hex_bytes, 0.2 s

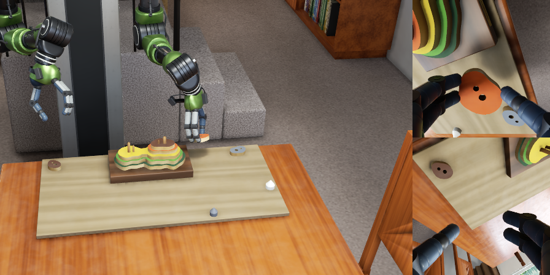R -407 889 1509, 29 81 -50, 94 -35 -2, 53, tips 0 -35 146, 12 34 147, -12 34 147. L 15 1005 1599, 14 95 -29, 34 22 91, 46, tips 0 32 145, 12 -31 147, -12 -32 146. Camera 1096, 2 54 84, 100 -4 0

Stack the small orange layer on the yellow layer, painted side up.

8008008008008008009558008008008008008008008008008A373174595D78847EC10800800800800800800800800800
